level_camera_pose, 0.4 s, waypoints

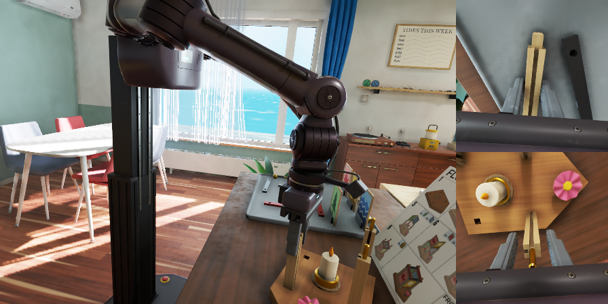R 157 293 455, -1 100 0, -55 0 -84, 41. L 375 400 1107, 0 100 0, -60 0 -80, 24. Base. Camera 422, 2 25 97, 100 -7 0
R539573364499600500445500416041 L594600527500600500440500420024 B500500500

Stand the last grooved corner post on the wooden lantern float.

R539572364499600500445500416041 L594599527500600500440500420009
